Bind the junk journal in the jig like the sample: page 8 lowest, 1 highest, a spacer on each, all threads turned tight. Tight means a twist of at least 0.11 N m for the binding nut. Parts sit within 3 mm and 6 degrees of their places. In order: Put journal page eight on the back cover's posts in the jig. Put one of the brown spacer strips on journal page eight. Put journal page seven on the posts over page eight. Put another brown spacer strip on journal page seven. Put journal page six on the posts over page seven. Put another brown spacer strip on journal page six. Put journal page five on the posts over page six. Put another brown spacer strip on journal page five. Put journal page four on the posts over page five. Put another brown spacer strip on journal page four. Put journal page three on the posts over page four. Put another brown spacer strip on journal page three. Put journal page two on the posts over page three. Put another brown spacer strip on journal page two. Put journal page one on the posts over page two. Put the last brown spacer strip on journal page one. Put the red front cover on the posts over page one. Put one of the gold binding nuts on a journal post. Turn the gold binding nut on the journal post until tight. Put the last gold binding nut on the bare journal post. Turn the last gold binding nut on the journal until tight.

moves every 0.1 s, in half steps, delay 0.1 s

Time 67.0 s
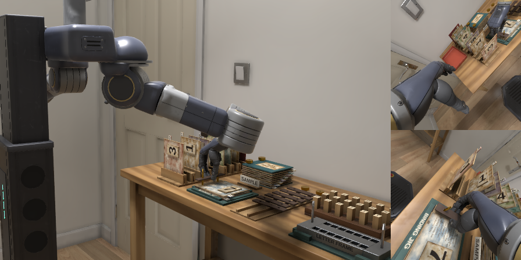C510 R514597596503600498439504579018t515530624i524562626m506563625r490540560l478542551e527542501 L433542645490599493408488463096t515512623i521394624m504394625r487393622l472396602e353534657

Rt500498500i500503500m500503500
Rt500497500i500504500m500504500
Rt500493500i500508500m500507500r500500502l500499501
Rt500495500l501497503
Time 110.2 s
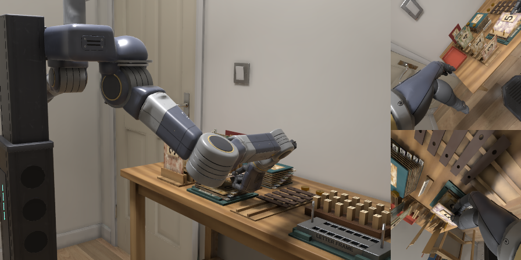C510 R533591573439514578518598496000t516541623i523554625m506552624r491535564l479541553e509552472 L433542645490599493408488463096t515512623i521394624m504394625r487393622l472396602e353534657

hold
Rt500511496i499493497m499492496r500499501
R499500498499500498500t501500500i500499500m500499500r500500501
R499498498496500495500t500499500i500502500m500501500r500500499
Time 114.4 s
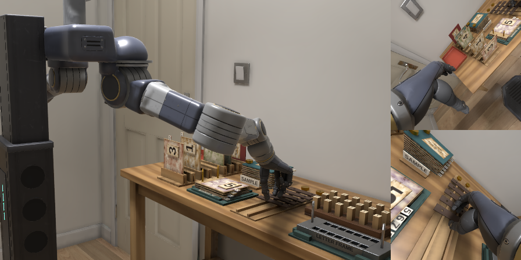C510 R559600556502600502577497564029t515525624i524569626m506569625r490540566l478539560e512534465 L433542645490599493408488463096t515512623i521394624m504394625r487393622l472396602e353534657

R496512495
R493508494
R493504494
R493502494
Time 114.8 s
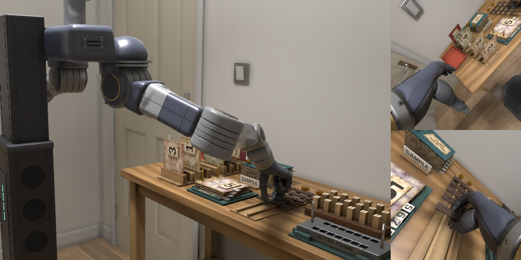C510 R558603555502600502577497564029t515525624i524569626m506569625r490540566l478539560e511537464 L433542645490599493408488463096t515512623i521394624m504394625r487393622l472396602e353534657

hold
hold
hold
Rt500505500i500494500m500496501
hold
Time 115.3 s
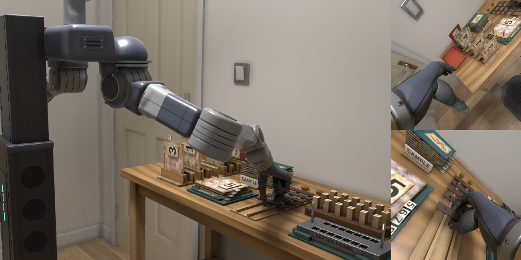C510 R558603555502600502577497564028t515525624i524568626m506569625r490540566l478539560e511537464 L433542645490599493408488463096t515512623i521394624m504394625r487393622l472396602e353534657

Ri500494500m500495500
Rt500504500i500494500m500494500
Rt500499500i500499500m500494500
Rt500505499i499497499m500498499
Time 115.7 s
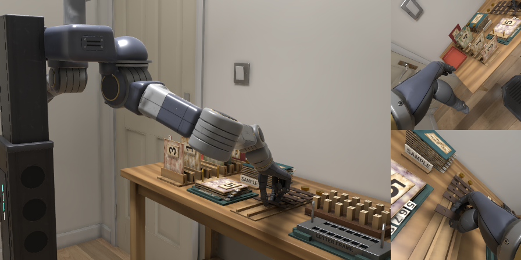C510 R558603555502600502577497564019t515528625i524562626m506563626r490540566l478539560e511537464 L433542645490599493408488463096t515512623i521394624m504394625r487393622l472396602e353534657

Rt501511497i499496498m500498498r500500498l501500498
Rt501516496i499494498m500497497r500500497
R497494499t501514496m500495498r500500497l501501497
R497482499i499492498m500493498r500500497
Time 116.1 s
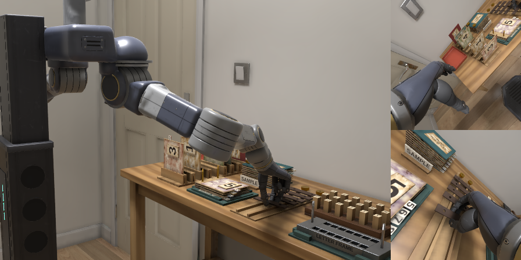C510 R558603555502600502577497564018t515530624i524562626m506563625r490540564l479539558e511537464 L433542645490599493408488463096t515512623i521394624m504394625r487393622l472396602e353534657

R496454502500496500500r500500497l501500498e507468495
R493420505500492500500r500500497l500500498e513438495
R481406517500482500500
R463414531500466500500r500501497l500500498
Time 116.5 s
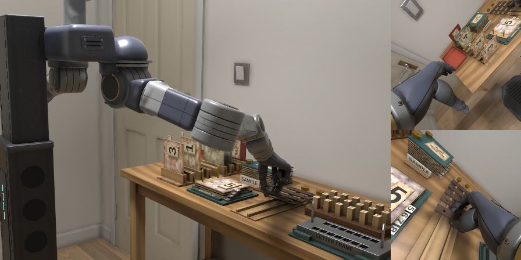C510 R557591556502600502574497567017t515530624i524562626m506563626r490540560l479540555e513526463 L433542644490599493408488463096t515512623i521394624m504394625r487393622l472396602e353534657

R453440542500454500500
R449472548500448500500r500501498l500501498
R447492549501446502500
R447498549501444502500e521510528
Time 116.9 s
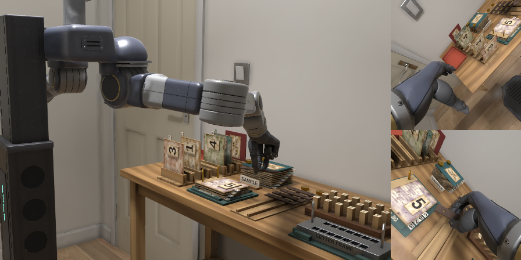C510 R546580565501600502546498589017t515530624i524562626m506563626r490541558l478541553e516521466 L433542645490599493408488463096t515512623i521394624m504394625r487393622l472396602e353534657

R449500548500444500500r500501499l500501499e525512533
R447500549502446499500e525522539
R447500549502446499500e525528544
R447498549500446500500r499501499l500500499e527520549
